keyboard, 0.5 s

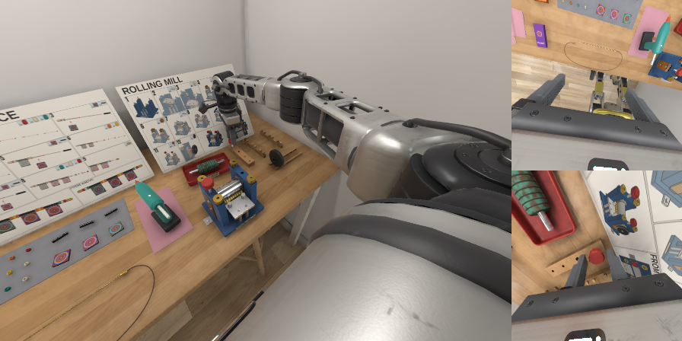R -98 404 571, 0 100 0, -42 0 91, 36. L -353 113 18, 0 100 0, 76 0 64, 110. Base. Head -40 46. Camera 464, 0 72 69, 100 0 0

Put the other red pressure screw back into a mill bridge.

R> f6 x36
